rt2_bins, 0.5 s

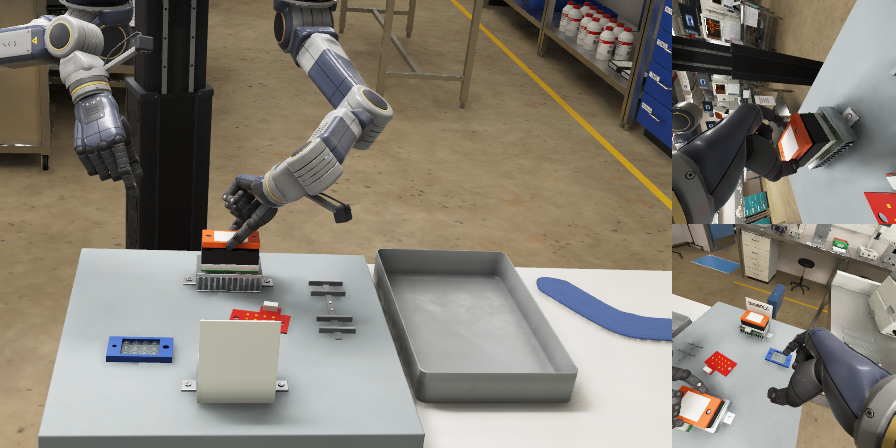R 466 -260 224, 16 40 -90, 93 -38 0, 39, tips 15 10 124, 15 84 125, 6 43 74, -10 40 66, -21 39 59. L 441 -84 95, -21 -57 -79, 94 -34 0, 30, tips 16 -17 124, 23 -78 126, 6 -45 64, -10 -42 57, -22 -42 52. Base. Camera 1786 -678 815, -78 46 -42, 47 88 10

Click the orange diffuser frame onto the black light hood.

0 128 128 128 128 128 128 151 128 128 128 128 128 128 128 128 128 128 128 128 128 128 128 129 128 120 128 128 128 216 130 128 128 129 128 128 128 128 128 128 128 128 129 128 127 128 128 128
